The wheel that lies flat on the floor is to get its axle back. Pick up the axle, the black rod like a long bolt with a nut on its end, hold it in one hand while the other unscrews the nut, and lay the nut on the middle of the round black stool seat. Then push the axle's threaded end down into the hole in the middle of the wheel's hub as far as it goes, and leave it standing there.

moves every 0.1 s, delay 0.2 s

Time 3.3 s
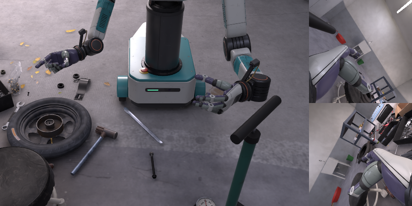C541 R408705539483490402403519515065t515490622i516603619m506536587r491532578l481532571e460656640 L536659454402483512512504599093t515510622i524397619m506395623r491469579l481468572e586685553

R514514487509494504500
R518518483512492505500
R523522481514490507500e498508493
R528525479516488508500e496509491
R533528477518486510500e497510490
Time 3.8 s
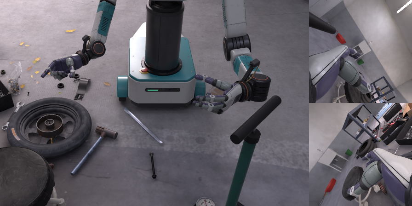C541 R416714531495507400401510506065t515490622i516603619m506536587r491532578l481532571e460660637 L536659454402483512512504599093t515510622i524397619m506395623r491468579l482468571e586685553

R537530475519483512500e498512489
R541532476520480514500e497512488
R546533477519477516500e497512487
R549533479519475518500e497513485
R552533481518472521500e496513484
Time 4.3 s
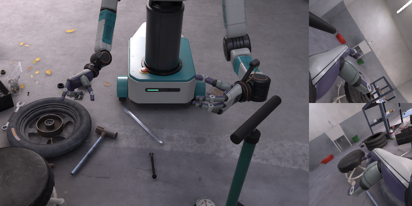C541 R439732518520543412404489472065t515490622i516603619m506536587r491532578l481532571e459666630 L536659454402483512512504599093t515510622i524397619m506395623r491468579l482468571e586685553

R554533484516469522500e496513483
R554532488515467524500e497513482
R553530492513465525500e497513482
R552528495510463526500e496513481
R549527498507462526500e496512480
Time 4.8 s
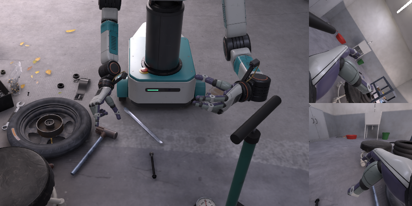C541 R471753511534581452453470417065t515490622i516603619m506536587r491532578l481532571e457674620 L536659454402483512512503599093t515510622i524397619m506395623r491468579l482468571e586685553

R545525501505461526500e496511479
R541523504502461526500e496510479
R537520506500460525500e496510480
R533519507498460523500e496509480
R527517507497461522500e496508480
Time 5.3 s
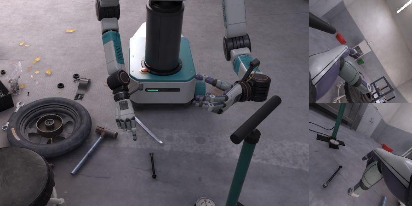C541 R492766513518595475528471408065t515490622i516603619m506536587r491532578l481532571e456680609 L536659454402483512512504599093t515510622i524397619m506395623r491468579l482468571e586685553

R523515508495462520500e496507481
R519514508495464518500e497507482
R516512507494466516500e497506483
R512510506494468514500e497505484
R509509506494471512500e497504485
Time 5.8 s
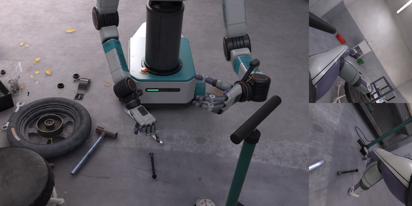C541 R504775517498596471590489458065t515490622i516603619m506536587r491532578l481532571e454684599 L536659454402483512512503599093t515510622i524397619m506395623r491468579l482468571e586685553

R507508505495474510500e498503486
R506506504495477508500e499502488
R504504503496481507500e499502490
R503503503497485506500e499502493
R502503502498489504500
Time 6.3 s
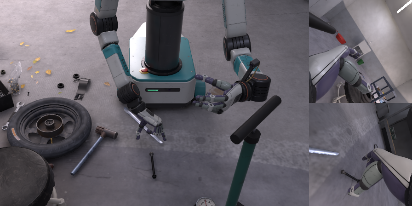C541 R507778519497592461600503498065t515490622i516603619m506536587r491532578l481532571e453686592 L536659454402483512512504599093t515510622i524397619m506395623r491468579l482468571e586685553

R501502501499493502500
Re501500499
R500500501500499500500
hold
hold
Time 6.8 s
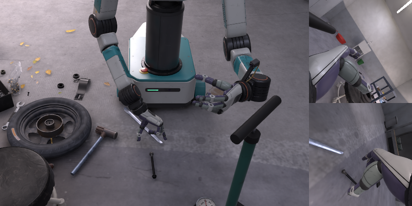C541 R508779520498591459599507510065t515490622i516603619m506536587r491532578l481532571e453686591 L536659454402483512512504599093t515510622i524397619m506395623r491468579l482468571e586685553

R500499499
hold
hold
R500499499
hold
R500499500
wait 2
R500504498t500502500i500499500
R500509496t500505500i500496501
R500511495t500508500i499493502
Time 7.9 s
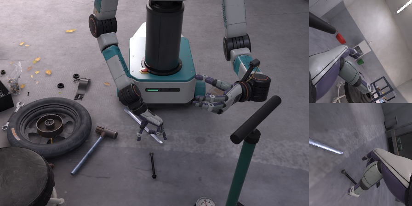C541 R508779519498591459599507510065t515490622i516603619m506536587r491532578l481532571e453686590 L536659454402483512512504599093t515510622i524397619m506395623r491468579l482468571e586685553

R500512496t500510500i499491503
R500511496t500511500
R500511496t500511500i500494501
R501511496t500511500i500493501
R500511496t500509500i500491501
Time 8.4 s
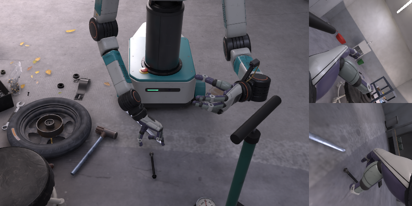C541 R508786517498591459599507510044t515505622i515592622m506536587r491532578l481532571e454688584 L536659454402483512512504599093t515510622i524397619m506395623r491468579l482468571e586685553

R500511496t500506500i500492501
R499510496499500500500t500504500i500491501
R500508496t500504500i500491500
R500507498t500504500i500489500
Rt500506500i500491500
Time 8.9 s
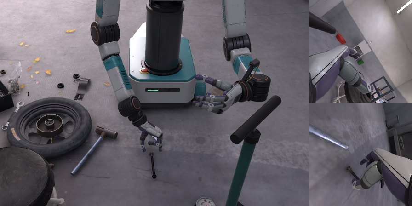C541 R508792514498591458599507510027t515516622i515579623m506536587r491532578l481532571e457689578 L536659454402483512512504599093t515510622i524397619m506395623r491468579l482468571e586685553

Rt500507500i500495500
Rt500507500
Rt500503500i500496500
Rt500504500
Rt500502499i500495499m500500499
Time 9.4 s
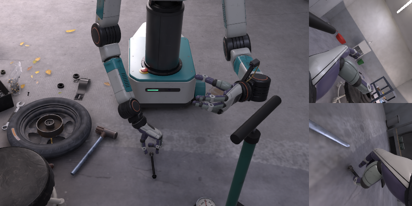C541 R508793514498591458599507510014t515524622i515569623m506536587r491532578l481532571e457689577 L536659454402483512512504599093t515510622i524397619m506395623r491468579l482468571e586685553

Rt501508498i501492499m500499497r500499498l501500498
Rt500502500i500501500m500501500r500499500l501500500
Rt500503500i500499500m501500500r500500499l501500500
Rt499498501i499504501m500501501r500500501
Rm500500501
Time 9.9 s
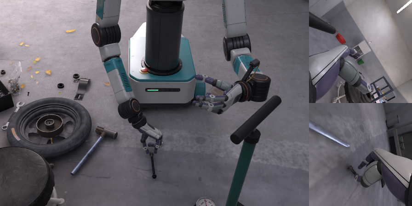C541 R508793514498591458599507510008t515528622i515566623m506536587r492531578l482532570e457689577 L536659454402483512512504599093t515510622i524397619m506395623r491468579l482468571e586685553

hold
hold
hold
R500500500
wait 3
R501503500
R501506499
R501508498
R501508499501501500500
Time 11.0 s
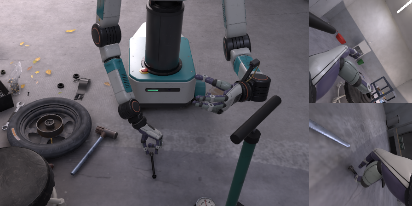C541 R508795514498591458599507510009t515528622i515567623m506536587r492531578l482532570e458689576 L536659454402483512512504599093t515510622i524397619m506395623r491468579l482468571e586685553

R500507499
R500507500500500500500
R500507500
R500506500
hold
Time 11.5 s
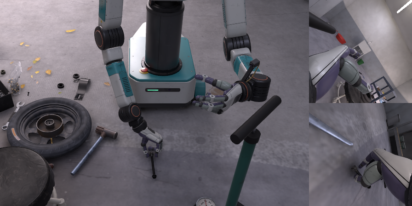C541 R508799514498591459599507510009t515528622i515567623m506536587r492531578l482532570e462689572 L536659454402483512512504599093t515510622i524397619m506395623r491468579l482468571e586685553

hold
R500500500
hold
hold
R500501500i500501500
R500502500
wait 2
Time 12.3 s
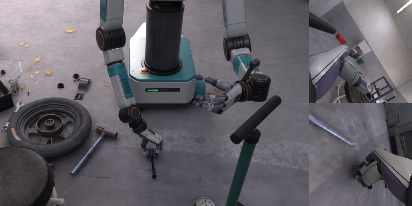C541 R508800513498591459599506510008t515528622i515566623m506536587r492531578l482532570e463690571 L536659454402483512512504599093t515510622i524397619m506395623r491468579l482468571e586685553

R499501500t500502500i500499500
R499500500t500506500i501495500
hold
Rt500505500i501495499
Rt500505500i501495499
Rt500504500i500496500
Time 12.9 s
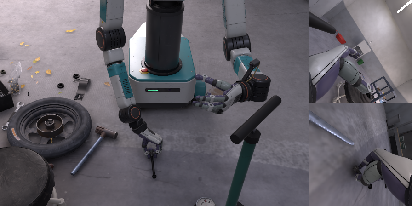C541 R508800513498591459599507510000t515534622i516562622m506536587r492531578l482532570e462690571 L536659454402483512512504599093t515510622i524397619m506395623r491468579l482468571e586685553

Rt500499500i500502501
R500499501i499502501
R500499504i500499500
R499499507i501496499
R497500511500499500500i501495499
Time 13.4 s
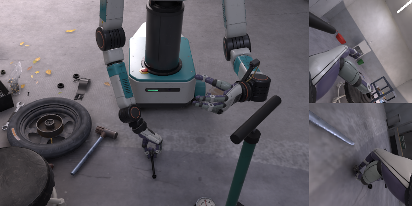C541 R508800514498591459599507509000t515534622i516561622m506536587r492531578l482532570e462690572 L536659454402483512512504599093t515510622i524397619m506395623r491468579l482468571e586685553

R495500516t500503499i500499500r500500499
R494500521500499500500t501506498i500498499m500499497r500499497l501500498
R494499524500499500500m500498496r500499496l501499497
R494499525500499500500m500498496r500499496l501499496
R494499525t500503499i500497499m500498496r500499496
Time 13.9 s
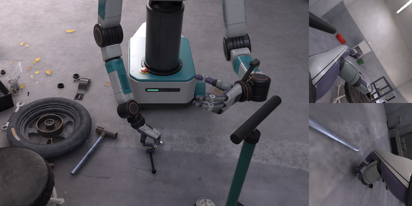C541 R505800525498591459599507511000t515536621i516558621m506535584r492530576l482531568e459689579 L536659454402483512512504599093t515510622i524397619m506395623r491468579l482468571e586685553

R494500521500499500500m500499496r500499496l501500497
R495500516i500497500
R497500512m500500497r500500497
R498500509
R498500505
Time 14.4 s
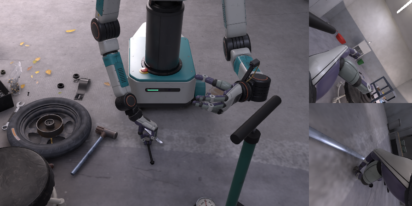C541 R503800534499591459599507512000t515537621i516558621m506534579r492529572l483531564e456687587 L536659454402483512512504599093t515510622i524397619m506395623r491468579l482468571e586685553

R499500502t501504499i501496499
hold
hold
Rt501503499i500497499 L492515516494504493500t500498500i500501500m500502500e508501508
R500499501t500501500i500499500 L485531533488509486500t500495500i500504501m500505500
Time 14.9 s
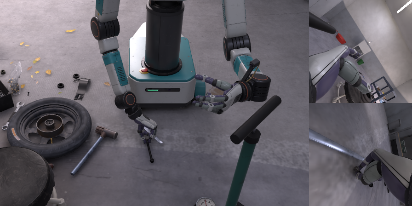C541 R503800535499591459599507512000t514537621i517558621m506534578r492530571l483531564e455687588 L536659454402483512512504599093t515510622i524397619m506395623r491468579l482468571e586685553

R500493501t500499500i500501500r500500501 L483537540486511484500t500492500i500507502m500508500
R500485500i500501500r500500501 L482535539486511484500t500490500i500509503m500510500
R500479499t500498500i500502500r500500499 L482536539486510484500t500489500i500509503m500511500
R498474499t500495500i499506501m500501504r500501502l500500502 L482536539486510484500t500489500i500509502m500511500
R493467496501505498500t501491500i499509501m500502506r499501503l500500504 L482537539486511483500t500489500i500509501m500511500
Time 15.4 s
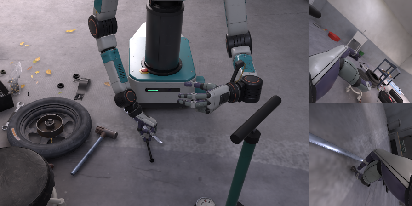C541 R503794535499591459599507513000t514535621i516559622m506534578r492530572l483531564e451686592 L528679474406515530533521592076t515498622i524407622m506407623r491468579l482468571e590686562

R487461492502512497500t501490500i499510501m500502506l500500504e490488529 L483539537486511483500t500491500i500509500m500511500
R479458488503521495500t500493500m500501504r499501503e497486535 L483541535486511483500t500494500i500510500m500511500
R472457485505529494500r500501503l500501502 L483542534486511484500t500495500i500510500m500511500
R468457482506532493500m500500502l500501502 L485543532486510484500t500495500i500511500m501511500
R466457481506533493500l500501502e511488529 L486546530486510483500t500494500i500511500m501505500
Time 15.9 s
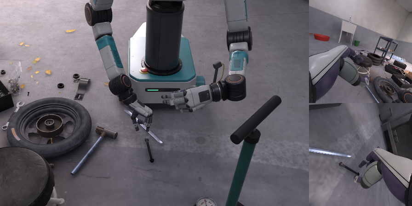C541 R492771530493594467597499478014t515525621i515570623m506536586r491531577l482531568e448679608 L518705497425555538560531574044t515484622i524424623m506427623r491468579l482468571e592686571

R468457481506533493500l500501502e510489523 L486548528486511483500t500493500i500506500m500505500
R472455480506533493500e511492518 L487549526487511484500t500493500i500505500m500504500
R479452478506533493500e518496514 L488550523486510484500t500492500
R486451478506533493500e526500509 L489552521486510483500t500495500
R492450477506532494500e531504503 L489552520486510483500t500499500i500501500
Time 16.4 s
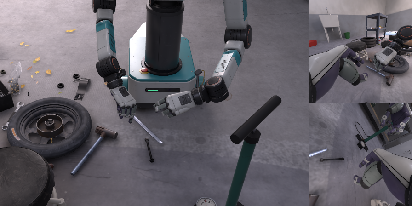C541 R477747520491598484566494425014t515524621i515570623m506536587r491532578l482532570e454674619 L512734511454583532582526552025t515474622i524434623m507434623r491468579l482468571e591687577

R496451477506531494500e531507495 L490553519486510484500t500495498i500503499m500503499r500501498l501500499
R498455478505529494500e527509490 L490552518486510484500t500498500i500500499m499500500r500500499l501500500
R498460481505526495500e521510486 L491550517486510484500i500499500m500499500
R498465484505522495500e514511483 L492546516488509486500
R499470487504519496500e507510482 L492540514489507488500
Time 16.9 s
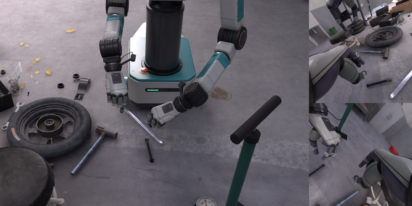C541 R475724510496600496522497403014t515524621i515570623m506536587r491532578l482532570e468678616 L509760519483597516594511532021t515471622i524435622m506435623r492469578l482468571e584688578

R500482492502511498500e502507489 L493536512490506489500
R500494497500504499500 L495530511492506491500
L497517506495504494500
L499505502498501498500
hold
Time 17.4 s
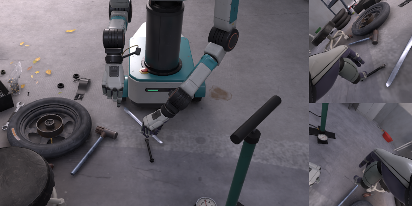C541 R475716506500600500504500400014t515524621i515570623m506536587r491532578l482532570e470680611 L506778524501600501598498520022t515471622i524434623m507434623r492468578l482468571e576690578

hold
L499512498
L498525497
L498529497
R500499500 L498528498
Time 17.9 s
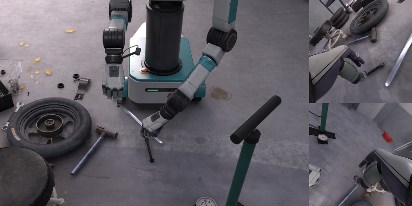C541 R475716507500600500504500400014t515524621i515570623m506536587r491532578l482532570e470680611 L506785524501600501598498520022t515471622i524434623m507434623r492468578l482468571e574690575

L498526499
L498523498
L499517499
L500512500
L500509500
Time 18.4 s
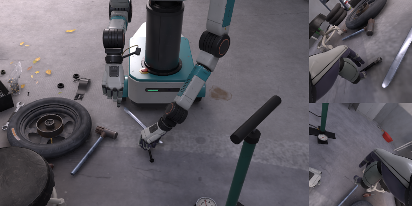C541 R475716506500600500504500400014t515524621i515570623m506536587r491532578l482532570e470680611 L505798523501600501598499520022t515471622i524434623m507434623r492468578l482468571e565689565

L500507500
L500503500500501499500
hold
L501501500500500500500
hold
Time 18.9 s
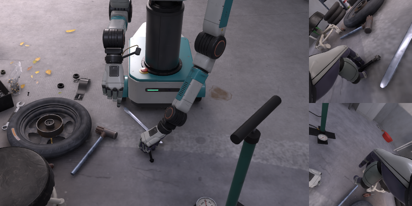C541 R475716506500600500504500400014t515524621i515570623m506536587r491532578l482532570e470680611 L505800523502600501598498519022t516471622i524434623m507434623r492468578l482468571e561688562

Lt499499499
hold
L501500500
L501499500m499500501
Lt500500501
L500499500
hold
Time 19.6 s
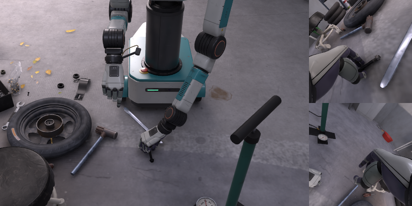C541 R475716506500600500504500400014t515524621i515570623m506536587r491532578l482532570e470680611 L505800523502600501598498520021t515470622i524434623m506434623r492468578l482468571e562689562

Lt500498500i500501500m500503500
Li500503500m501502500
Lt501495499i500502500m500503499r500501498l501500499
Lt500495499i500502500m500503499r500501496l501500497
Lt500496499r500501496
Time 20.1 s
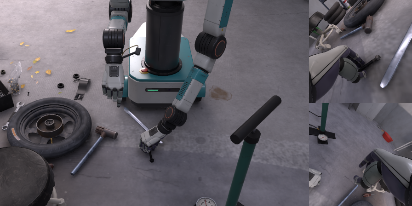C541 R475716506500600500504500400014t515524621i515570623m506536587r491532578l482532570e470680611 L505800523502600501598498520015t515467622i524436623m506437623r492469577l482468570e562689562

L500500500t500497499i500502499r500501496l501500497
L500501500t500501500i500502500r500499502l500499502
Lt500499500i500502500m500501500r500500501l501500501
Lr500500499l501500500
Lr500501496l501500498
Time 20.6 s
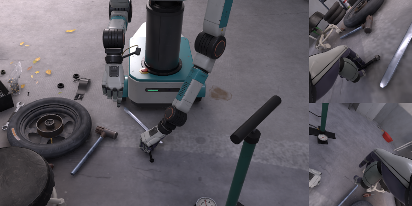C541 R475716506500600500504500400014t515524621i515570623m506536587r491532578l482532570e470680611 L505800523502600501598498520010t515465621i524439623m506440622r492469576l482468568e561688562

Lt500498500i500502500m500501500l501500498
Ll501500498
Lm500502500r500500498
Lt500497500i500502500
Lt500497499
Lm500502500
L500501500t500496499
L500502500
hold
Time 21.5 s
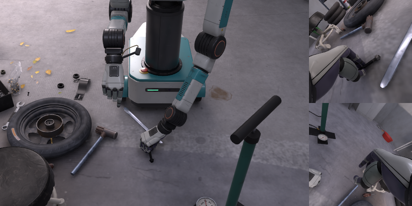C541 R475716506500600500504500400014t515524621i515570623m506536587r491532578l482532570e470680611 L504800523502600500598498520007t515464622i524441622m506441623r492470572l482469565e561688562

hold
Lt500494498i499503499m500502499
Lt501490496i499505498m500504498r500501497l501500498
Lt501488496i499505499m500505498r500501496l501500496
L501502501t501488496i499505499r500501496
Lr499501496l501500496
Lr499501496l501500496
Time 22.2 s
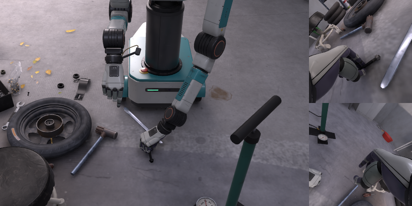C541 R475716507500600500504500400014t515524621i515570623m506536587r491532578l482532570e470680611 L504800523502600500598498520006t516463621i524442622m507442622r492471569l483469562e561688562

hold
Lm499506498r500500497
L501501501
L501498501
L501493501
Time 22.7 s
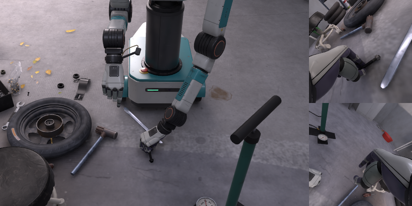C541 R475716506500600500504500400014t515524621i515570623m506536587r491532578l482532570e470680611 L505800523502600500598498520006t515463621i524442622m506442623r492472565l483469557e561688562

L500485500e519502509
L500481500
L500486501
hold
hold
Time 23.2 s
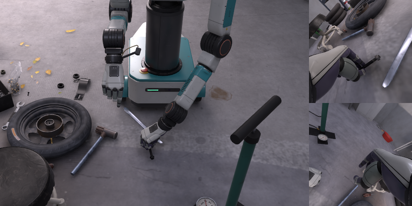C541 R475716506500600500504500400014t515524621i515570623m506536587r491532578l482532570e470680611 L505794523502600500598498520006t515463622i524442622m506442623r492472565l483469557e569689566

hold
L500490500
L500480500500498501500
L501478499501490503500
L501481498502483505500
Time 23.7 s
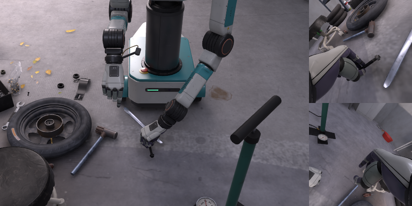C541 R475716506500600500504500400014t515524621i515570623m506536587r491532578l482532570e470680611 L505789523501600501598499521006t515463622i524442622m506442623r492472565l483469557e572690569

L502483497502479506500
L503483495502478506500
L504483495502479507500
L504483495502479508500
L504484495502479509500
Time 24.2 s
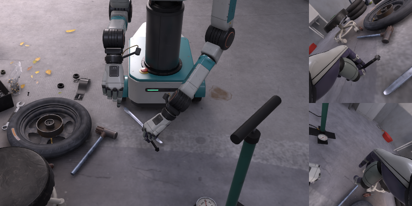C541 R475716506500600500504500400014t515524621i515570623m506536587r491532578l482532570e470680611 L506780521489599503583507555006t515463622i524442622m506442623r492472565l483469557e574689584

L504484494501479510500
L505484494501480510500
L505484494501481511500
L504485494501481512500
L504485494501481512500
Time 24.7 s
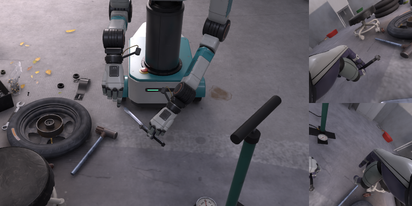C541 R475716506500600500504500400014t515524621i515570623m506536587r491532578l482532570e470680611 L507771518470595499554518582006t515463622i524442622m506442623r492472565l483469557e572687596

L504484495501481513500
L505485495501482514500
L506485494500483514500
L504485494500483515500
L504485495500483516500
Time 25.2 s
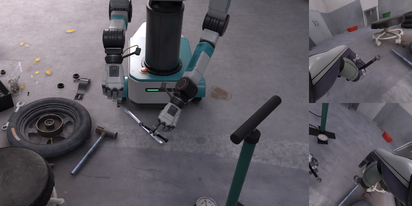C541 R475716506500600500504500400014t515524621i515570623m506536587r491532578l482532570e470680611 L509762514447584485513525596006t515463622i524442622m506442623r492472565l483469557e573686603

L504486494499484516500
L505486495499485517500
L505486495499486518500
L504486495498486518500
R504498500 L504486494498486518500
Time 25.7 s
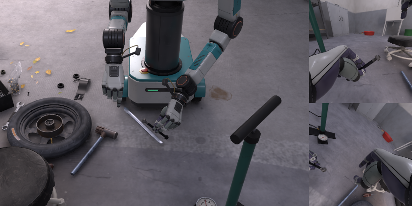C541 R475716506500600500504500400014t515524621i515570623m506536587r491532578l482532570e470680611 L511753510430564467477524594006t515463622i524442622m506442623r492472565l483469557e587685597

R520490499e496503495 L504486495498487518500
R538482498e490506488 L504486494497488519500
R546480497e490508482 L503486494496489519500
R547482497e493509476 L503486495496489520500
R544489497e495510474 L502486495495490520500
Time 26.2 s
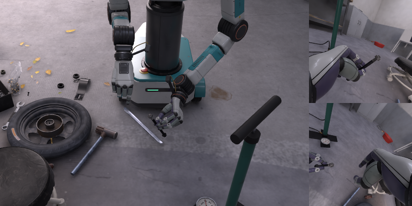C541 R488710505500600500504500400014t515524621i515570623m506536587r491532578l482532570e467683607 L513746507423538449451516586006t515463622i524442622m506442623r492472565l483469557e588686592

R540497496e497509474 L503487494495491520500
R533503496e498507477 L503487494495491520500
R527506496e498505480 L502487494495492519500
R523509496e496505481 L501492497496495512500
R519508496e496504483
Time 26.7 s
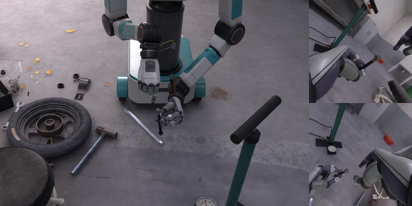C541 R510710503500600500504500400014t515524621i515570623m506536587r491532578l482532570e466687594 L515737503426502433433500574006t515463622i524442622m506442623r492472565l483469557e583688588

R511504498e498502490
R504500500
hold
R500500500
R500501500500498500500
R499504500500493500500e482500491 Lt501488495r500499498l501500500
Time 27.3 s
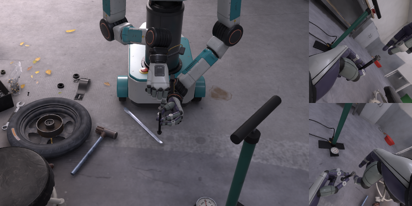C541 R514711502500600500504500400014t515524621i515570623m506536587r491532578l482532570e465688590 L515737503426501432432500574006t515463622i524442622m506442623r492472565l483469557e583688588

R499508499500487500500e471499487
R499511499500484499500e471497488
R499511500501485499500e474497491
R498511500500490500500
R499511500500495500500
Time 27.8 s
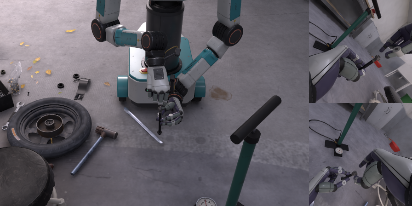C541 R513716502501600501526500403014t515524621i515570623m506536587r491532578l482532570e453687585 L515737503426501432432500574005t515463622i524442622m506442623r492471564l483469557e583688588

R500510501
R500508500
R500505500
hold
hold
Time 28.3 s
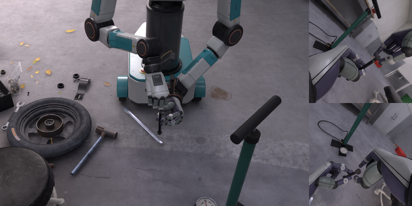C541 R513721502500600501530501405014t515524621i515570623m506536587r491532578l482532570e450687585 L515737503426501432432500574005t515463622i524442622m506442623r492471564l483469557e583688588

hold
R500499501500502499500
R500499501499503499500t501501501i500499500
Rt500504501i500495500
Rt500505500
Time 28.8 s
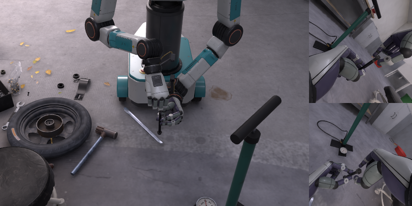C541 R513721502501600500528499404013t515525622i515570623m506536587r491532578l482532570e451687586 L515737503426501432432500574005t515463622i524442622m506442623r492471564l483469557e583688588

Rt500506500i500495500
Rt500505500i500496500
Rt500505500i501495499
Rt500505500i501495499
Rt500502500
